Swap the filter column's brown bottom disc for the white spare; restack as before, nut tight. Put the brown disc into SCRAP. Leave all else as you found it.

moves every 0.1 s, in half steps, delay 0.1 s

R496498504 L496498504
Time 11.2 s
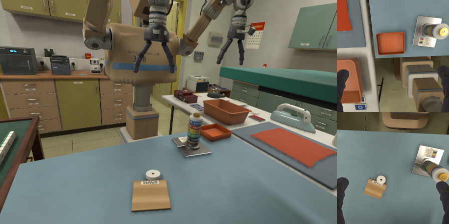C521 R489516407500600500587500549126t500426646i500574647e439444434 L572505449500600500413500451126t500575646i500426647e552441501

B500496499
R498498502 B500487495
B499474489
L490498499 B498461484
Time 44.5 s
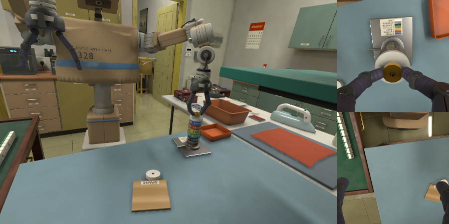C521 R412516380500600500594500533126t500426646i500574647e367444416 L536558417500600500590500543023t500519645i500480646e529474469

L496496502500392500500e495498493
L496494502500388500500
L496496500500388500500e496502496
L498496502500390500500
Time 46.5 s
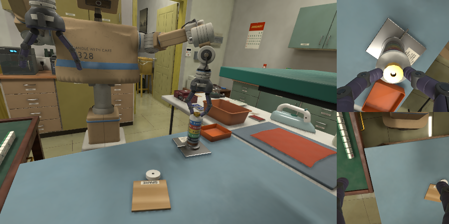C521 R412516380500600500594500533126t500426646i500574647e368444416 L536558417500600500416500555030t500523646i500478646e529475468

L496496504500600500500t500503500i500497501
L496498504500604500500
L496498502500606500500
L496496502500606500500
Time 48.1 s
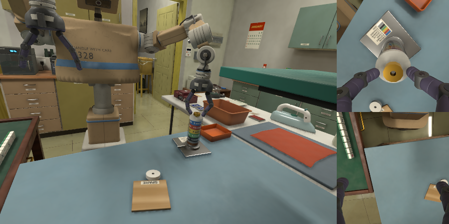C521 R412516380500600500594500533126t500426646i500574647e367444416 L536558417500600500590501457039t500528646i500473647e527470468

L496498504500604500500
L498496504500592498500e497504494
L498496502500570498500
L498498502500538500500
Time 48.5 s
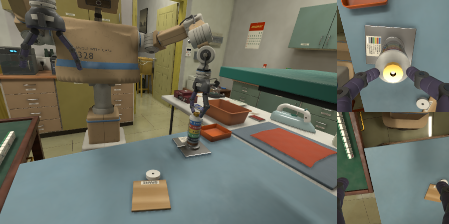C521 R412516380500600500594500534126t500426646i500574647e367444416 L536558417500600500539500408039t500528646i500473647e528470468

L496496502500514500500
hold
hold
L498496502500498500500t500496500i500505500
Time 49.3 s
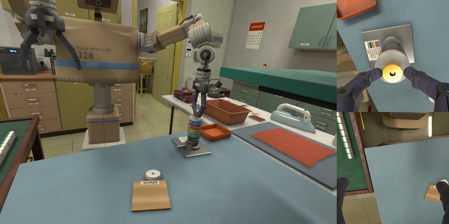C521 R412516380500600500594500533126t500426646i500574647e367444416 L536558417500600500525500403030t500524646i500478647e528470468

L498496502500488500500t500496500i500501500
L496496502500474500500t500494498i500512496
L496498502500452500500t500481492i500532485
L496498502500424500500t500470484i500546471
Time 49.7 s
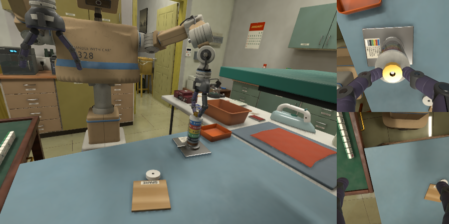C521 R412516380500600500594500533126t500426646i500574647e367444416 L536558417500600500539500408025t500521646i500479647e528470468

L496496502500402500500i500544473
L496496502500390500500t500472486i500543474
L496494502500386500500i500542475e497506494
L496494502500386500500e493498491
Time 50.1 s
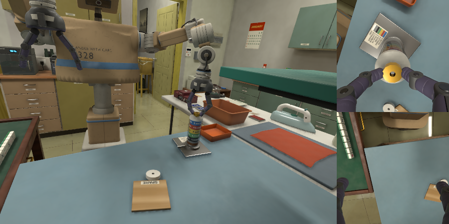C521 R413516380500600500594500534126t500426646i500574647e367444415 L536558417499600500589500455022t500519645i500481646e529474469

L496496502500384498500
L496496502500386500500e495502491
L498494502500388500500t500473487
L498494502500386500500e495498493
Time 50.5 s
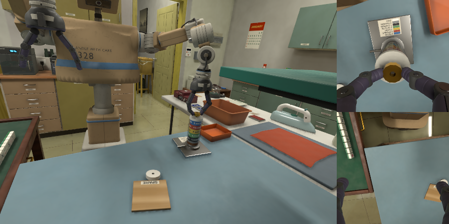C521 R412516380500600500594500533126t500426646i500574647e367444416 L536558417500600500593500536022t500519645i500481646e529474469

L498496502500390500500
L498496502500406500500i500541476e495498493
L498496502500426500500
L496492502500458498500
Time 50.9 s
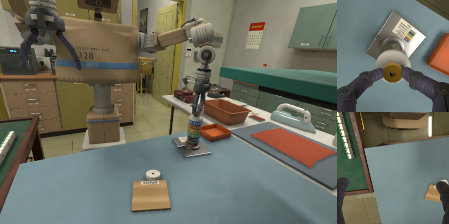C521 R412516380500600500594500533126t500426646i500574647e367444416 L536558417499600500546500589022t500519645i500481646e529474469

L498490502
L498492502500498500500
hold
hold
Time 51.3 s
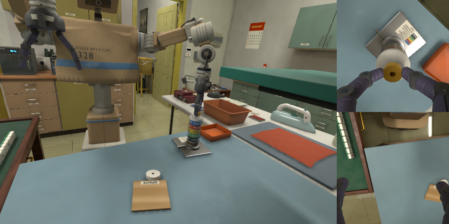C521 R412516380500600500594500534126t500426646i500574647e368444415 L536557417500600500534500594022t500519645i500481646e529473468

L496486504
L496474504
L490462501e488476497
L482460498500504500500e482468494
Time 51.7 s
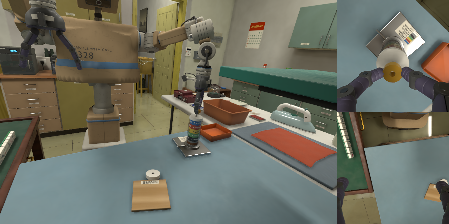C521 R413516380500600500594500533126t500426646i500574647e367444416 L536554417500600500534500594022t500519645i500481646e529472469

L460470494500512500500e481474490
L437488490500520500500e481488484
L425510489500524500500e482502476
L423530487500528500500
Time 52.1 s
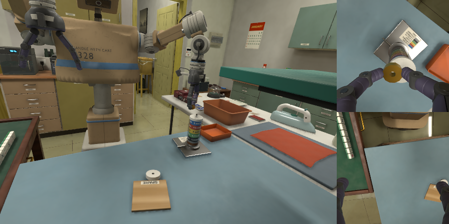C521 R412516380500600500594500533126t500426646i500574647e367444416 L527550415500600500543500590022t500519645i500481646e526467468

L435558490500530500500
L450580494500532500500
L458592494500532500500
L462592495500530502500
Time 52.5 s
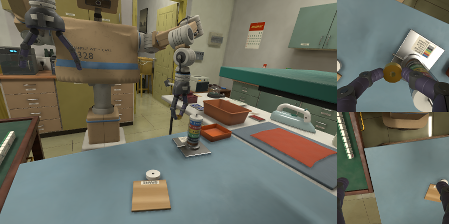C521 R412516380500600500594500534126t500426646i500574647e368444416 L515564412500600501562499578022t500519645i500481646e524472463

L462596495498530502500
L462592495498530500500
L464584497498528500500
L470574497498524500500
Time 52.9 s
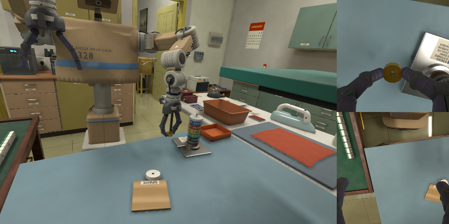C521 R413516380500600500594500533126t500426646i500574647e368444416 L508585411500600501578500563022t500519645i500481646e520484457

L478550498498518500500
L486528501500512500500
L492512501
hold
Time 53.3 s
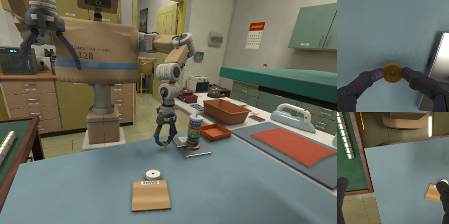C521 R412516380500600500594500533126t500426646i500574647e368444416 L504594410500600500584500554022t500519645i500481646e517492453

hold
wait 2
L500504502
L500512502
L498516504
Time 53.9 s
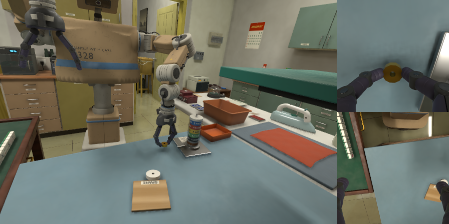C521 R412516380500600500594500533126t500426646i500574647e368444416 L504596410500600500585500553022t500519645i500481646e516493453

L498512504
hold
L498500502
hold
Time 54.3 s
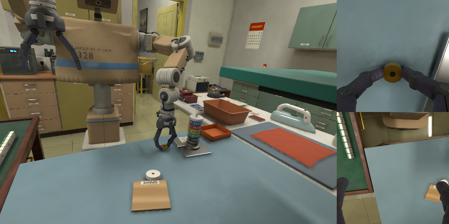C521 R412516380500600500594500533126t500426646i500574647e368444416 L504599410499600500585500553022t500519645i500481646e516495453

L498496502
hold
hold
L498496502498498500500t500486495i500523491
L498496502498496500500t500501500i500501500
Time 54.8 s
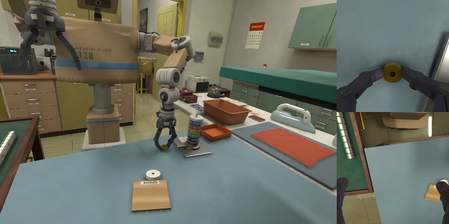C521 R412516380500600500594500533126t500426646i500574647e368444416 L504599410500600500585500553022t500519645i500481646e516495452

L498498504500498500500t500502500i500498500
L498496504500502498500t500504500i500496500
L498488502498504498500t500510500i500489499
L498478504492502495500t500524500i500476499
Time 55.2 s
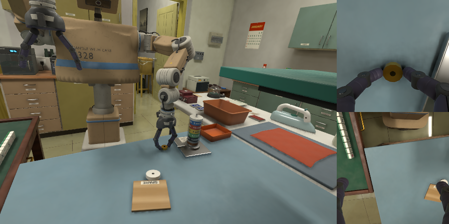C521 R412516380500600500594500533126t500426646i500574647e368444416 L504599410500600500584500554029t500523645i500477647e516495453

L499466508487500491500t500523501i500476500
L503458514483500488500i500483500
L511456529477500486500t500506500e545478538
L522460546473500484500e553482555
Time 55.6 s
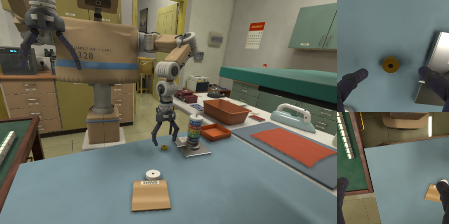C521 R412516380500600500594500534126t500426646i500574647e368444416 L505592412507599490585500553076t500547646i500454647e521491456

L531462555470500481500
L535466555470500481500
L540466546470500481500e546506568
L547468532470500481500e544516568
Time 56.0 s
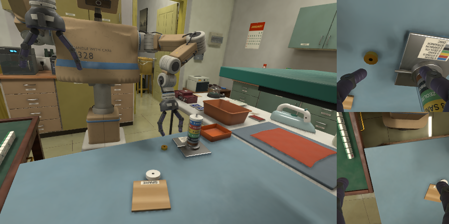C521 R412516380500600500594500533126t500426646i500574647e368444416 L512585422519593468585500553078t500548646i500453647e532487469

Re506502501 L555468515470500479500e536516569
L560468501470500479500
L559470493472500481500
L553482491475500484500e525534579
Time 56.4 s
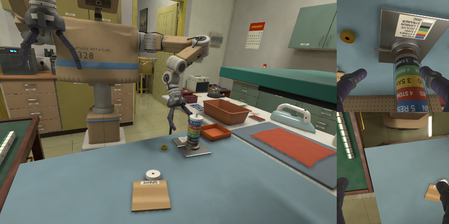C521 R412516380500600500594500533126t500426646i500574647e368444416 L525578424531581449585500553078t500548646i500453647e540490484

L548494484481500488500
L538508477487500491500
L524514476
L512514481
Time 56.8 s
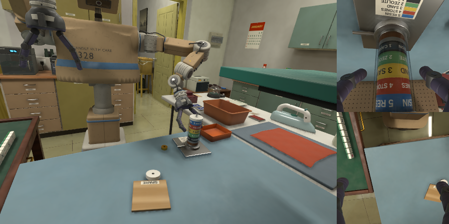C521 R413516380500600500594500533126t500426646i500574647e368444416 L534578420537572441585500553078t500548646i500453647e544496496

L503508490
hold
hold
hold
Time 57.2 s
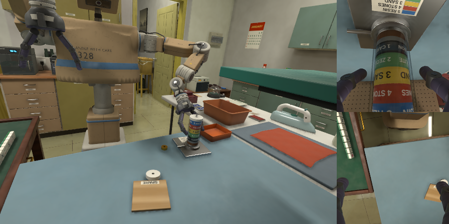C521 R412516380500600500594500533126t500426646i500574647e368444416 L536580418538571440585500553078t500548646i500453647e544497496

L494498499
hold
L494498501
hold
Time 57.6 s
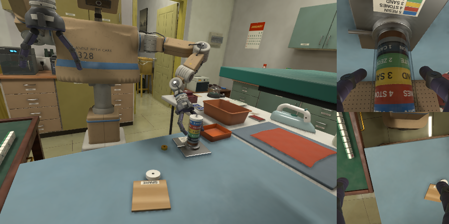C521 R412516380500600500594500533126t500426646i500574647e368444416 L536580418537571440585500553078t500548646i500453647e544497496

hold
hold
Lt500487500i500512500
hold
Lt500488500i500512500
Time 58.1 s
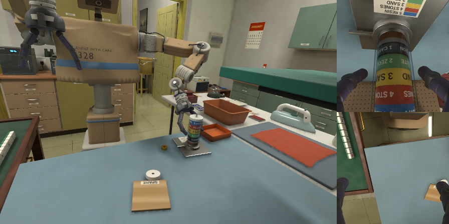C521 R412516380500600500594500533126t500426646i500574647e368444416 L535581418537571440585500553068t500542646i500458647e544497496

Lt500498500i500504500
Lt500493499i500512498
Lt500484496i500524494
Lt500478494i500531491
hold
L498490502t500476494i500533490
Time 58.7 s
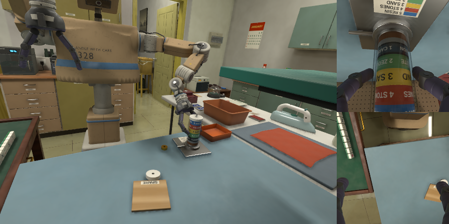C521 R412516380500600500594500533126t500426646i500574647e368444416 L535581418537571440585500553053t500535646i500465646e544497495

L500482502
L500472500
L500464500
L500452500
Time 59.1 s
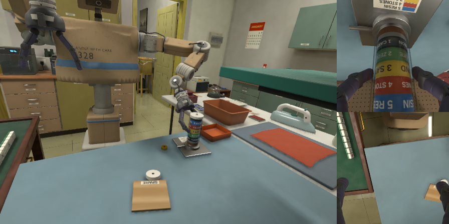C521 R412516380500600500594500533126t500426646i500574647e367444416 L536577418537571440585500553053t500534646i500465646e544496496

L498442500
L498428500
L498412500e498456496
L498402502e496446496
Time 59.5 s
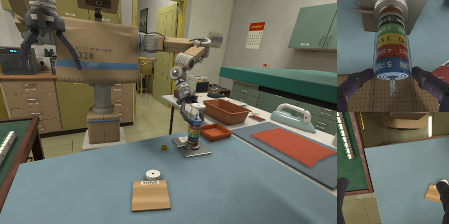C521 R412516380500600500594500533126t500426646i500574647e367444416 L536565418537571440585500553053t500534646i500465646e544491498

L496398502
L496402500
L498414500
L508434503500498500500
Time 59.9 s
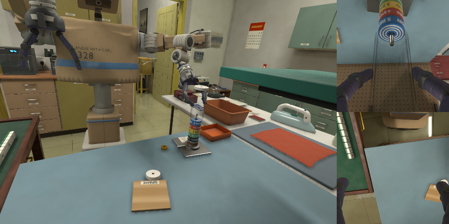C521 R412516380500600500594500533126t500426646i500574647e367444416 L536545418537571440585500553053t500534646i500465646e544481498

L522454506500496500500
L537478509500492498500
L553500511500490498500
L559524513500490500500
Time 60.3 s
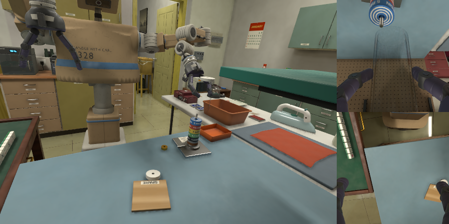C521 R412516380500600500594500533126t500426646i500574647e368444416 L542538419540571441583500556053t500534646i500465646e544478502

L553550513500488500500
L547570512500486498500
L543578512500488498500e503530506
L543582512498488500500e501526508
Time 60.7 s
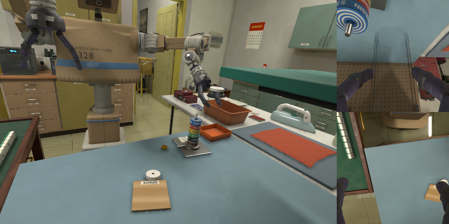C521 R413516380500600500594500533126t500426646i500574647e367444416 L554550421545571446578500563053t500534646i500465646e545484507

L543578512498486500500e502528498
L545582514498486500500e501528492
L543582512500488500500e501530486
L539576510500488500500e498532480
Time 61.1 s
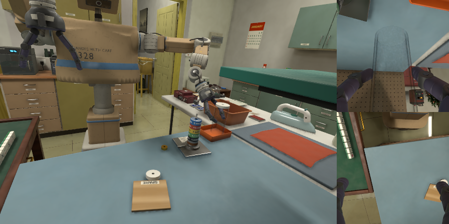C521 R412516380500600500594500534126t500426646i500574647e367444416 L564568423549571450571500570053t500534646i500465646e545490507

L533564509498490500500e496526478
L525552508498492498500
L516532505
L506514503500498500500
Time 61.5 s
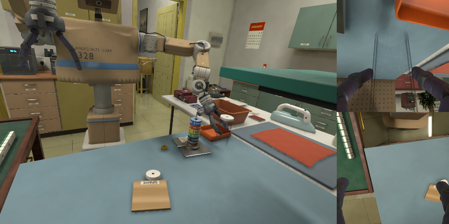C521 R413516380500600500594500534126t500426646i500574647e367444416 L572581425553571453566500575053t500534646i500465646e545495503

hold
hold
hold
hold
L498504502
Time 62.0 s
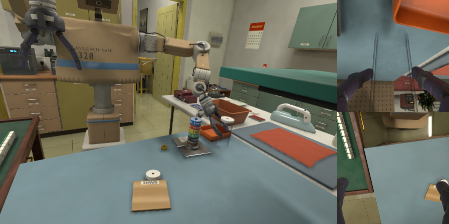C521 R412516380500600500594500533126t500426646i500574647e367444416 L572583425553571454566500575053t500534646i500465646e545496502

L498510502
L496514504
L496512504e498516498
hold
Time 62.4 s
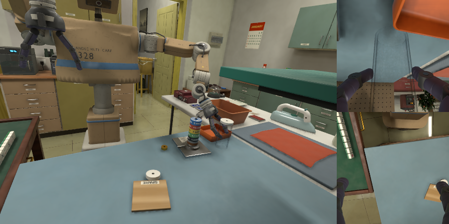C521 R412516380500600500594500533126t500426646i500574647e367444416 L572586425553571454566500575053t500534646i500465646e545497501

hold
hold
L498496502
Lt500482496i500526493
L498496502500498500500t500494499i500509499
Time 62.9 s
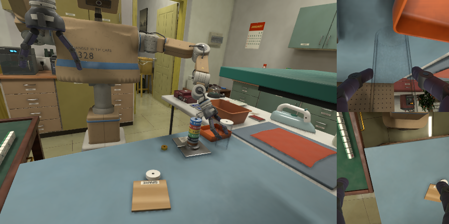C521 R412516380500600500594500533126t500426646i500574647e367444416 L572586425553571454566500575053t500534646i500465646e545499502

L496496500500496500500t500501500i500499500
Lt500503500i500497500
L496494502500502500500t500505500i500495500
L491486509500506500500t500513500i500488500
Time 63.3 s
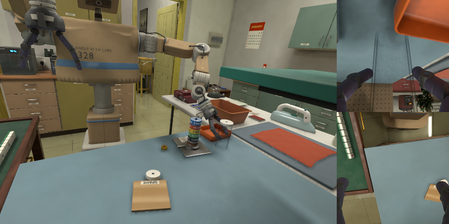C521 R412516380500600500594500533126t500426646i500574647e367444416 L572586425554571455565500576058t500537646i500462647e544499501

L482476516500506500500i500490500
L469458529500508500500t500507500i500493500
L455444536500510500500i500498500
L438442541500514500500
